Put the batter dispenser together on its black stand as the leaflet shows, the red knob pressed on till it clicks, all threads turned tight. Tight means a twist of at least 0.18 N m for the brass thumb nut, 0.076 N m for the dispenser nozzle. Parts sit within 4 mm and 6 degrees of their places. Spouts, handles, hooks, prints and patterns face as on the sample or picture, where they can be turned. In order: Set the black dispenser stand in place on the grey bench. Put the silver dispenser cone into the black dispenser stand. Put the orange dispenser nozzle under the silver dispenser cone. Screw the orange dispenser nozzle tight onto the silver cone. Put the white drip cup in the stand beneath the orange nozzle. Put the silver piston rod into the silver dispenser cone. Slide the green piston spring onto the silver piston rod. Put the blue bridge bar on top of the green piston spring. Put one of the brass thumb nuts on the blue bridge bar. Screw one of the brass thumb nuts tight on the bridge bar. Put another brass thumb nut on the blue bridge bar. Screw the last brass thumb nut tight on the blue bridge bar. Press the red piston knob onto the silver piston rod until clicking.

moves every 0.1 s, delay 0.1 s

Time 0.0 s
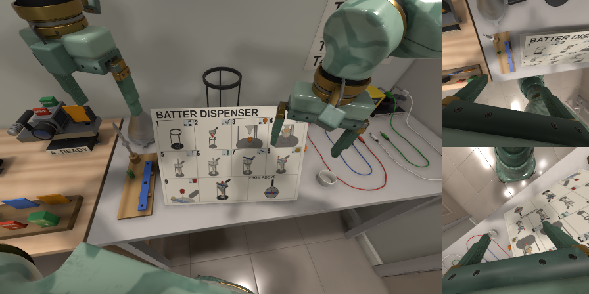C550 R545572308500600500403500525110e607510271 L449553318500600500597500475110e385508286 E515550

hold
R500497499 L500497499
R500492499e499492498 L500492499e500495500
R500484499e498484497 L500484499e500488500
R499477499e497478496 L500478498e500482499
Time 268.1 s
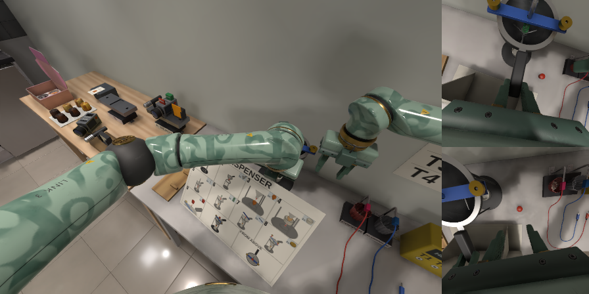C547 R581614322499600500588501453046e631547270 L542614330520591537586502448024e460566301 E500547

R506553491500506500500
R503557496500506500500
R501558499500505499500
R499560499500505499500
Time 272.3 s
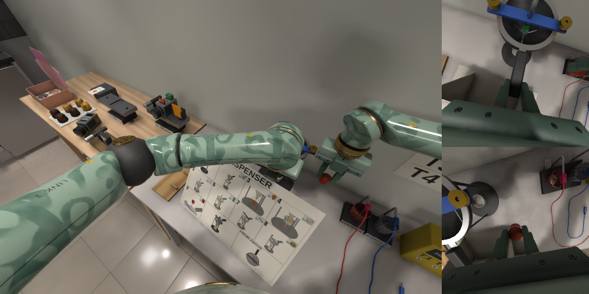C547 R580612327500600500582500442027e627547275 L543614330520591537586502448024e460567301 E500547

R478471544e472490536
R477473546
R476473547
R477476545
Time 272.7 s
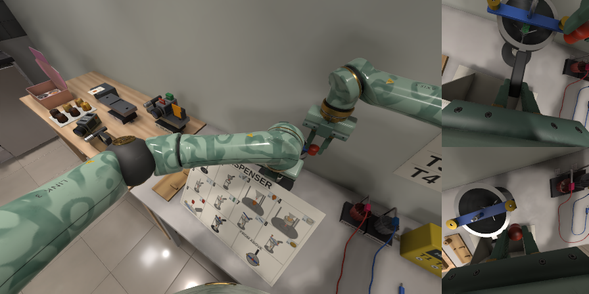C547 R570599346500600499582499442027e613542291 L543614330520591537586502448024e460566301 E500547

R482487536
R488500525
R495503513
R499502504
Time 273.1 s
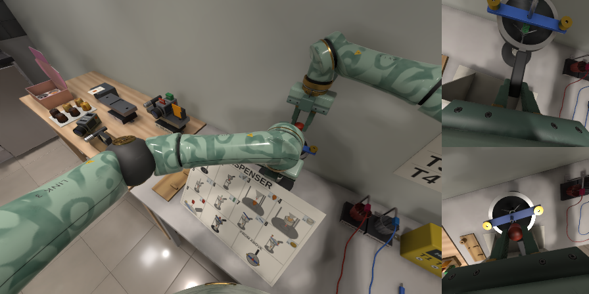C547 R563595360500600499582499442027e602540299 L543614330520591537585502448024e460566301 E500547

hold
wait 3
R500500499
hold
R500500499
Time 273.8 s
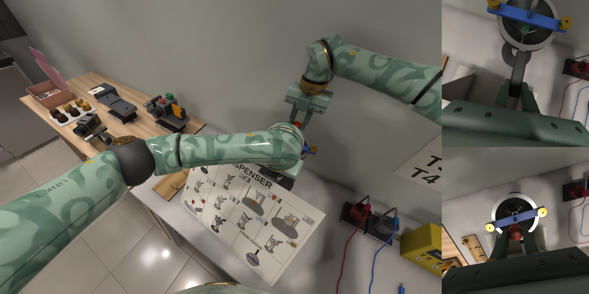C547 R563596360500600500582500442027e602540299 L543614330520591537585502448024e460566301 E500547

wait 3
R500502500
R500504500
R500505500
R500505500
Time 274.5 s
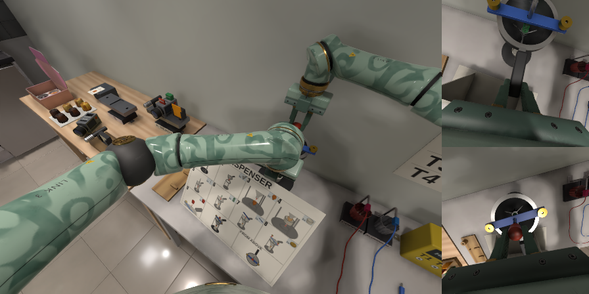C547 R563597360500600500582500442027e602541299 L543614330520591537585502448024e460566301 E500547

R500505500
R500504500
R499504500
R499505500
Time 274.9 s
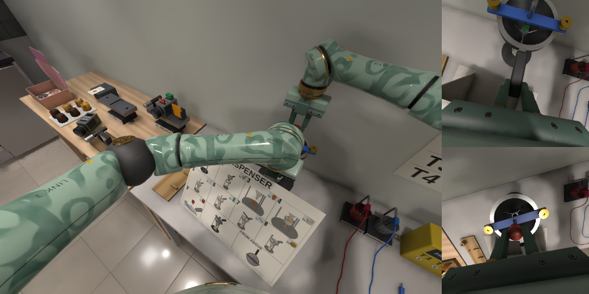C547 R563599360500600500582500442027e602542299 L543614330520591537585502448024e460566301 E500547

R500505499
R500505499
R500505500
R500505500
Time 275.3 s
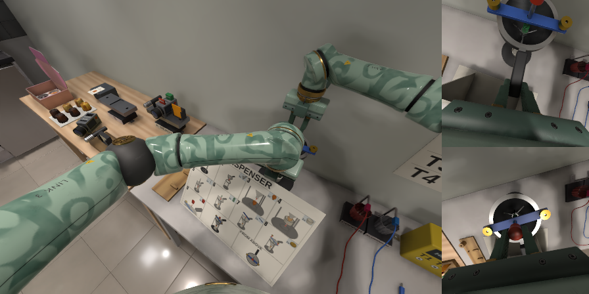C547 R563602360500600500582500442027e602544299 L543614330520591537586502448024e460566301 E500547

R500499499
R500499499
hold
hold
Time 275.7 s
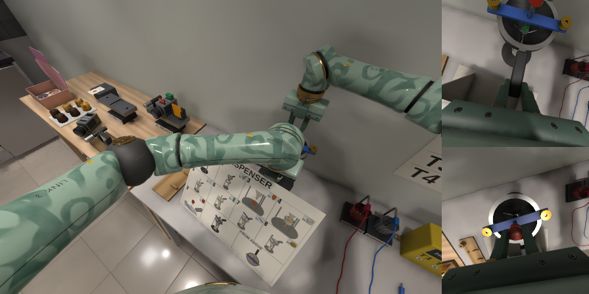C547 R563602360500600500582500442027e602544299 L543614330520591537586502448024e460566301 E500547

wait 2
R500500500
R500502500
R500503499
R500504499
R500506500
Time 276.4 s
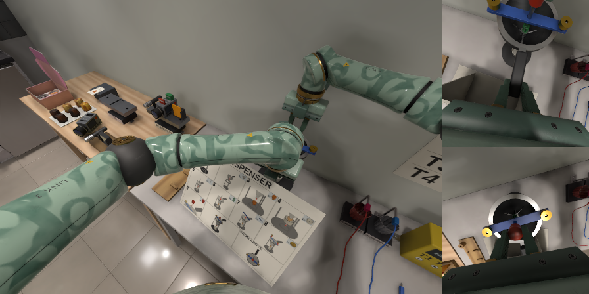C547 R563602360500600500582500442027e602544299 L543614330520591537586502448024e460567301 E500547

R500507500
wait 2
R501509499
R501511499
R501513499
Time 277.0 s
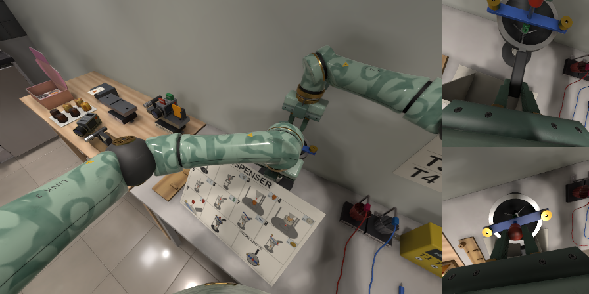C547 R563602361500600500582500442027e602544299 L543614331520591537586502448024e460567301 E500547

R500514499
hold
R501514499
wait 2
R501515499
R501517499
R501518499
R501519498
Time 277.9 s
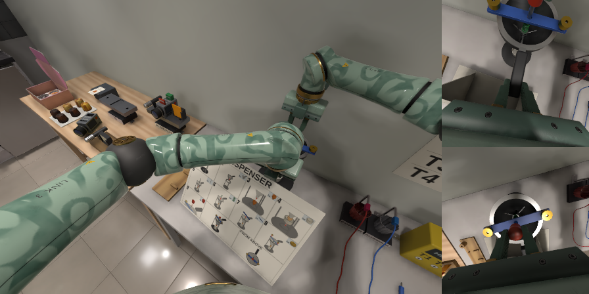C547 R563602361500600501582501442027e602544300 L543614331520591537586502448024e460567301 E500547

hold
hold
R501520498
R501522498
hold
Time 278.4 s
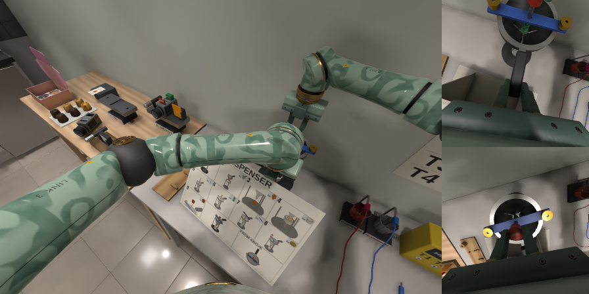C547 R563603361500600502582501442028e602544300 L543614331520590537586502448024e460567301 E500547

hold
hold
R502522498
hold
hold
R501523498
R501524498
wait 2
R502520498
R502515498
R501511498
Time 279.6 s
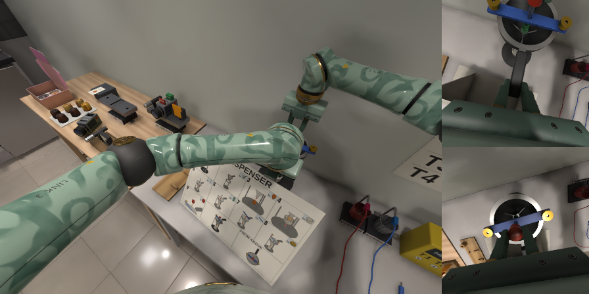C547 R563603361500600502582501442028e602545299 L543614331520590538586502448024e461567301 E500547

R501506498
R501503498
R501499498
R501498498
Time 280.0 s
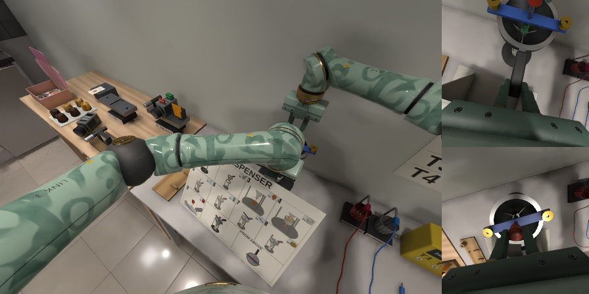C547 R563603361500600501582501442028e602544299 L543614330520590538585502448024e460566301 E500547

R500497498
hold
hold
hold
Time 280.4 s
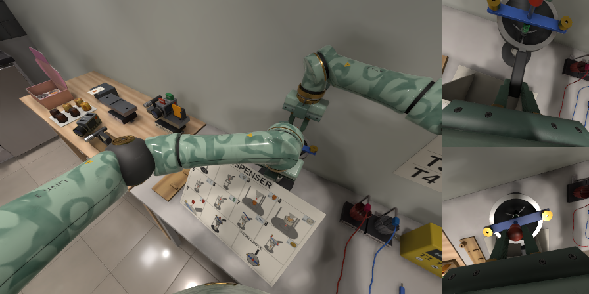C547 R563602360500600501582501442028e602544298 L543614330521590537585502448024e460566301 E500547

R500502499
R500505499
hold
R501503499499500499522
hold
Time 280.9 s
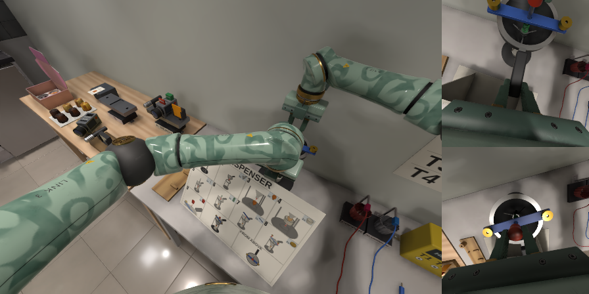C547 R563603361500600501582501442028e602544299 L543614330520590537585502448024e460567301 E500547

hold
hold
hold
R500500499
hold
